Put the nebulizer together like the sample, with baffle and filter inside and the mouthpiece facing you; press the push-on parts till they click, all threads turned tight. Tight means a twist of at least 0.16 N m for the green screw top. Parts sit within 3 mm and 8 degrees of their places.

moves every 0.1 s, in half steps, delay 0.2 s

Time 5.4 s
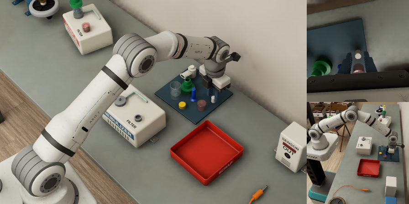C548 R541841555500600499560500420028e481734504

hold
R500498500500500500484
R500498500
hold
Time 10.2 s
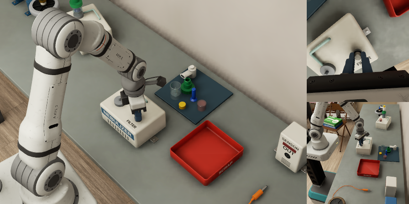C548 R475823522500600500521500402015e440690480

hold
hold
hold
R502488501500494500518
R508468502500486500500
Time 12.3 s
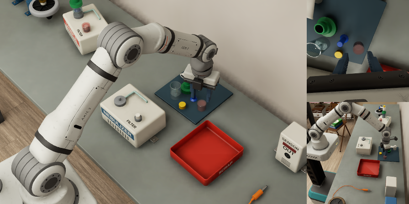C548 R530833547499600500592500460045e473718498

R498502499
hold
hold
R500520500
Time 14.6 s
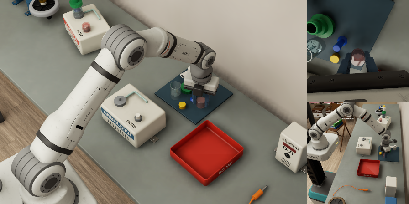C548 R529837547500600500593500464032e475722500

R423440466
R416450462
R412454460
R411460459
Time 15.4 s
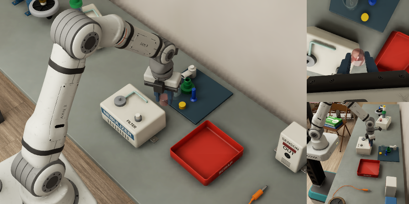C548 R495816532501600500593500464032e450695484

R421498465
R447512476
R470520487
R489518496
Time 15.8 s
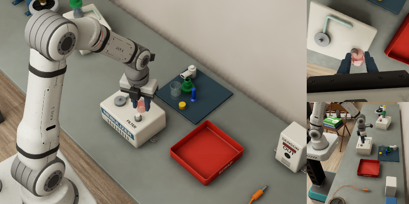C548 R478814524501600500593499464032e438687475

R498508499
R500502500
hold
hold
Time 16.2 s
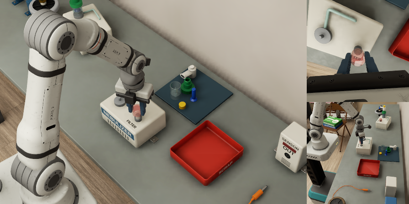C548 R475817522500600500593500464032e437687476

R500508500
R501516498
R500520500500506500500
R500518500500516500500
R500514500500526500500
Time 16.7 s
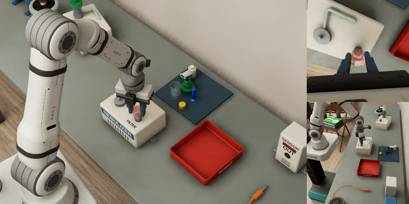C548 R475819522500600500593500464032e438688477

R500510500500534500500
R500506500500538500500
R500502500500538500500
R500502500500538500500
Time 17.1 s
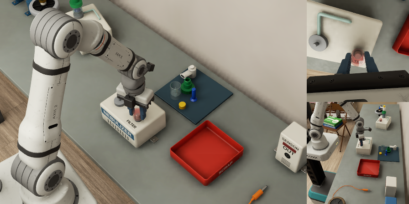C548 R475822523500600500585500448032e440689479

R500504500500534500500
R500510500500522500500
R500512500
R500508500
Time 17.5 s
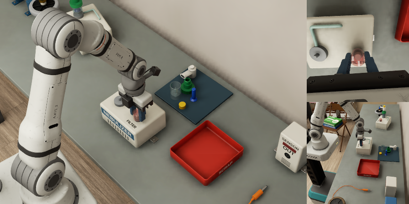C548 R475823523500600500568500427032e440690480

hold
hold
R500506500
R500512500
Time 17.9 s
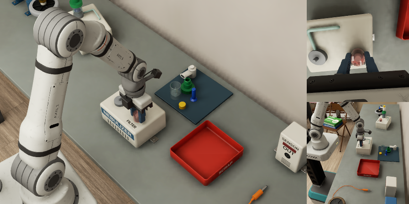C548 R475824523500600500565500424032e441690481

R500518500
R500522500
R500526500
R500526500
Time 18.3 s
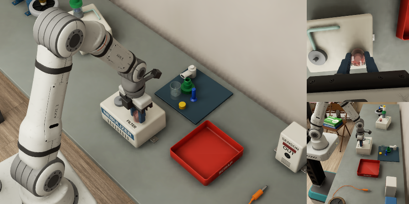C548 R475825522500600500565500424032e441690481

hold
hold
R500518500
R500508500
R500502500
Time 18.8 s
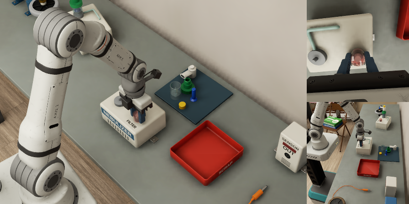C548 R475825522500600500565500424032e441691481

R500498500
hold
hold
hold
R500498500500500500512
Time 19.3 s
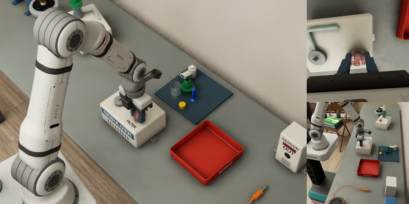C548 R475825522500600500565500424032e441690481

hold
hold
hold
hold
hold
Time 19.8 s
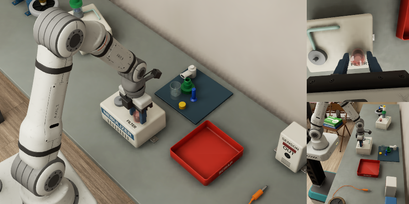C548 R475824522500600500565500424044e441690481

R500488500
R500466500
R505444508500500500508
R517430522
R534438541
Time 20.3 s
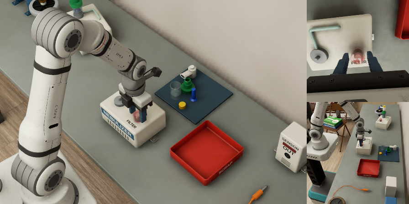C548 R475821523500600500565500424044e439689479

R549460562500498500500
R560484575
R564500580500498500500
R563512579
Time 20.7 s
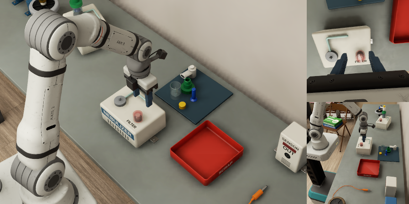C548 R482809531500600500566500425052e438688477

R561522578
R559530577501498498500
R557540573
R551550563503498499500
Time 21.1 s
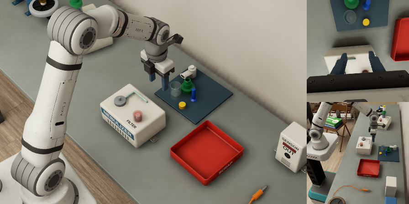C548 R495811548500600499567500425052e448697490

R540558550
R527556532500498500500
R513548517
R503532507
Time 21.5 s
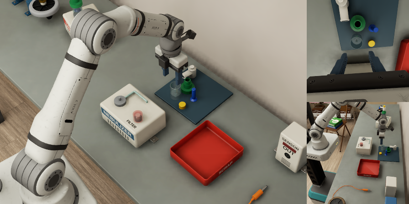C548 R506821561500600500568500426052e458710502

hold
R500502500
hold
hold
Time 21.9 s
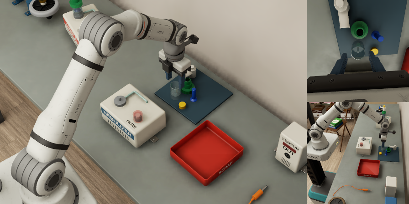C548 R508828564500600499568500427052e461715505

R499516497
R499532497
R500544500
R502542501
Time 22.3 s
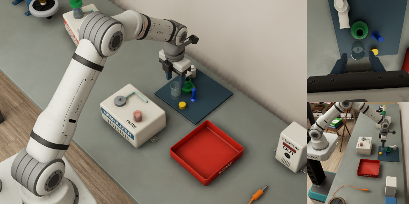C548 R508829564500600500568500427052e461715506

R500534500
R500522500
R498510499
hold
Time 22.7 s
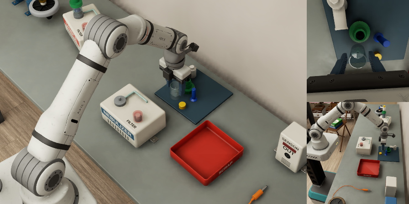C548 R508838564500600500568500427052e463720508

hold
R500500500501500498460
R500500500501500498460
R500500500500500500460
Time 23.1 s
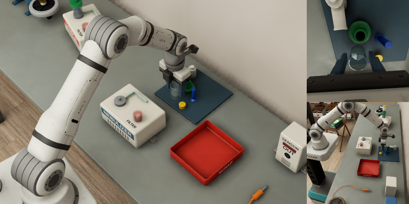C548 R508839564500600500568500427052e464720509

R500500500500500500460
R500500500500500500460
hold
hold
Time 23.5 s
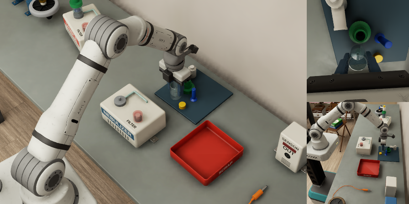C548 R508839564500600500568500427039e463720509

hold
R497474498
R491446495
R470424487
R449420477
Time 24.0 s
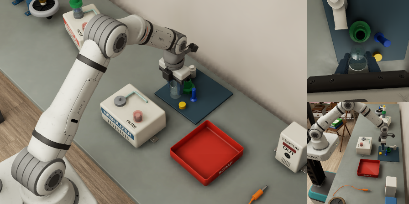C548 R508836564500600500568500427038e463719508

R431424468
R417432463
R411442461
R408450459
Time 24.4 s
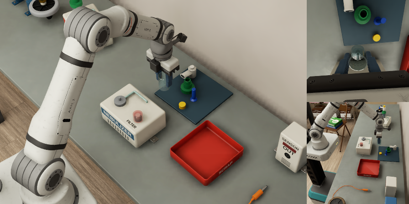C548 R496820558501600500568500427038e454706500

R404456457
R404464457
R406476458
R413490462
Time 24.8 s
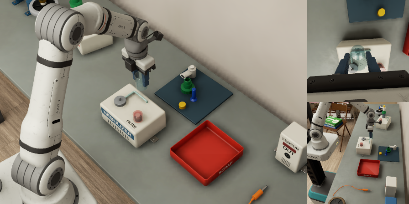C548 R476810549501600500568500427038e440694489

R439508473
R467522485
R487520495
hold
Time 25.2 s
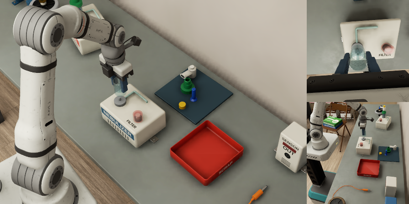C548 R461809542501600500568500427038e430688481

hold
hold
hold
hold
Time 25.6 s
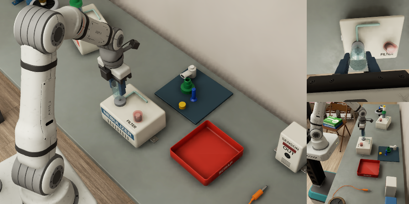C548 R460811542500600500568500427038e430688482

R500510500
R502520501
R502520501
R501514498
R499512497
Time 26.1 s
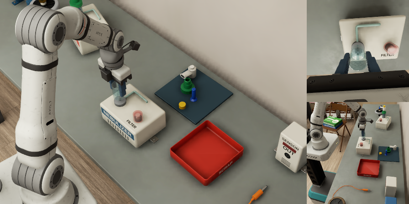C548 R460813542500600500568500427038e431689483

R500512500
R500512500
R500508500
R500504500
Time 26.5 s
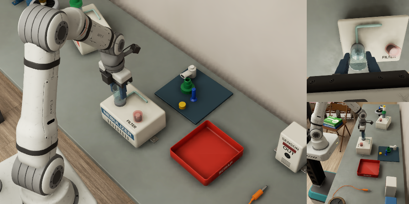C548 R460816542500600500568500427038e432689485

hold
hold
R500506500
R500514500
R500520500
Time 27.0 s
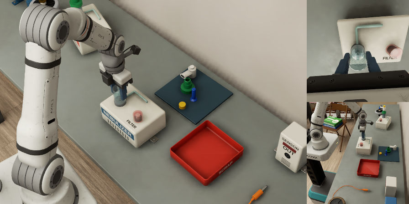C548 R460817542500600500568500427038e432690485

R500526500
R500530500
R500530500
hold
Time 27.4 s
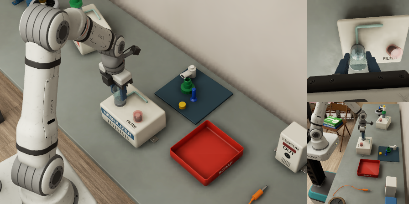C548 R460817542500600500568500427038e432690486

hold
R500518500
R500508500
R500502500
R500498500
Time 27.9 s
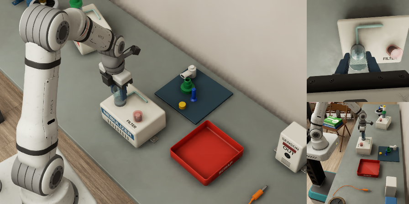C548 R460817542500600500568500427038e432690486

hold
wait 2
R500496500499500502513
hold
hold
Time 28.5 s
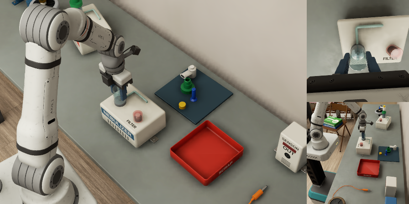C548 R460817542500600501569500427038e432690485

hold
R500488500
R500462500
R503434499500500500475
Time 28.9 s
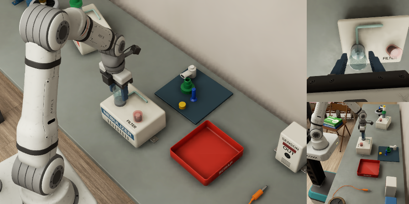C548 R460816542500600500568500427051e432690485

R507414500
R531428507
R570468518
R599506526500498500500
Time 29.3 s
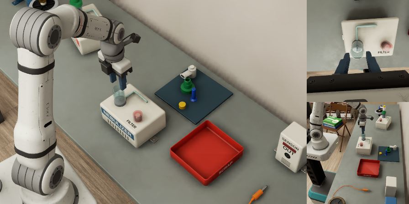C548 R461802542500600500568500427034e429686478

R605526527
R601532525
R601536525
R600542527498498499500
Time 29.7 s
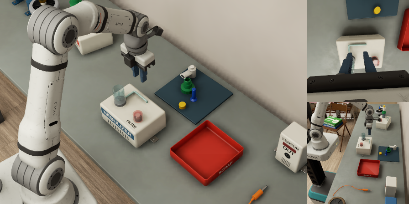C548 R481803548499600500569501428026e437690483

R599544526
R597546525501498498500
R595550524
R589554522501498498500
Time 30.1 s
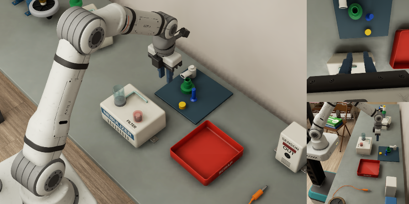C548 R502812553499600499570500428026e451700493

R580556522
R561552515501498498500
R536546510
R516532505
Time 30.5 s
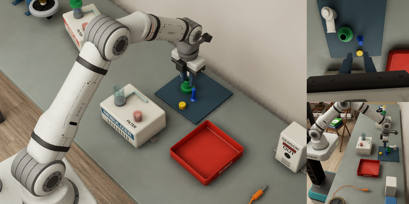C548 R521823558499600500571500429026e465714500

hold
R500502500
hold
hold
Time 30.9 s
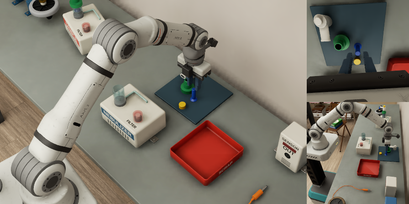C548 R524829559500600500571500430026e469720503

R500516500
R498530499
R498532499
R500522500
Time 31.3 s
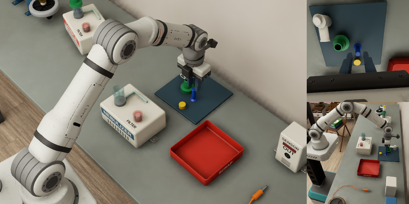C548 R524831559500600500571500430026e469720503

R500510500
hold
hold
R500500500500500500474
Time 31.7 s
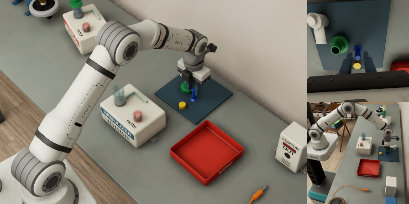C548 R524835559500600500571500430026e470722504

hold
hold
hold
hold
hold
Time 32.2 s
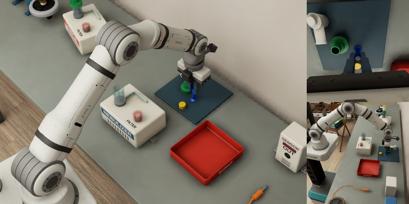C548 R524835559500600500571500430012e471722504

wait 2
R494476499500500500506
R486452496
R466434491
R446430485
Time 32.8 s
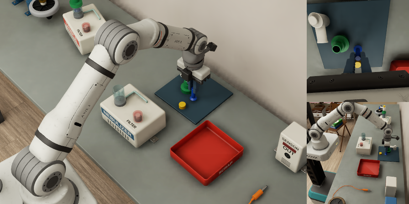C548 R523832559500600500571500430012e470721504

R430430482
R423432480
R419436480
R417438479
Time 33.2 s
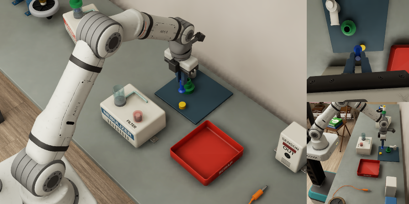C548 R511817555501600501571500430012e461709498

R416440478
R416444478
R414448477
R411450478
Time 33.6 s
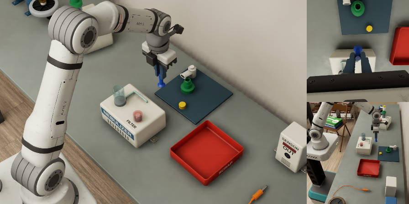C548 R493804551501600500571500430012e447697490

R407454477
R407460477
R411478478
R422496479
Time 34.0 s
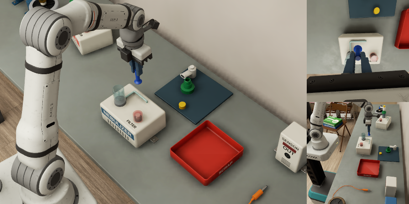C548 R474794546501600500571500430012e434688479

R449516488
R477526496
R494522499
hold
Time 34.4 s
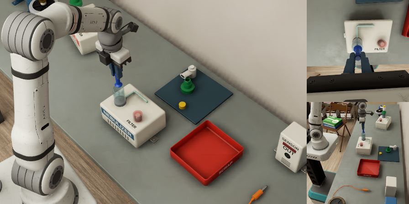C548 R460794542500600500571500430012e426684472

hold
hold
hold
hold
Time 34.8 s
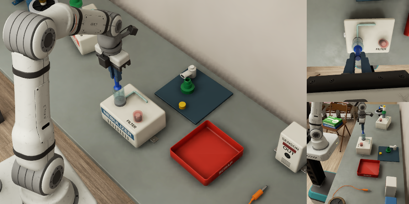C548 R460796542500600500571500430012e426685473

R500508500
R501516503
R501518503
R500514500
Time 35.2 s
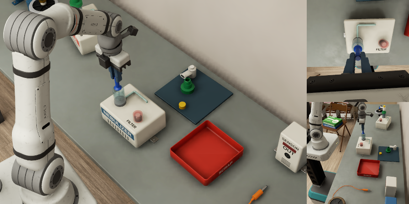C548 R460798542500600500571500430012e426685474

R499512497
R500514500
R500514500
R500514500
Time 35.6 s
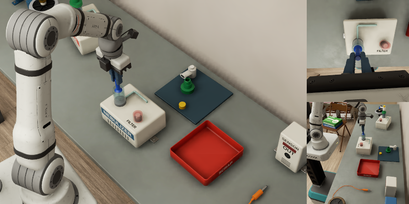C548 R460801542500600500571500430012e427685476

R500516500
R500522500
R500524500
R500522500
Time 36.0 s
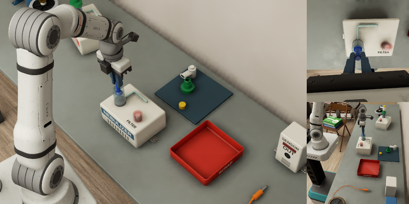C548 R460804542500600500571500430012e428686478

R500516500
R500510500
hold
hold
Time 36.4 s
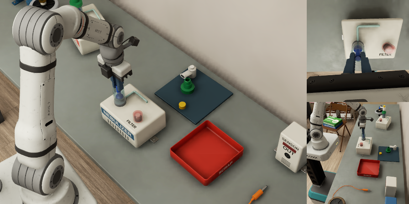C548 R460808542500600500571500430012e430687480

R500502500500500500512
hold
hold
hold
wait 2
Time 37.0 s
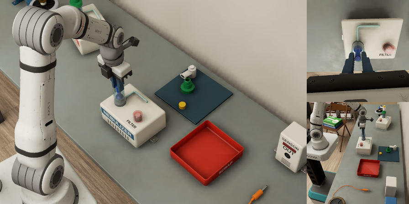C548 R460809542500600500571500430021e430687480

R502488501500500500537
R504466500
R523454509
R555460521
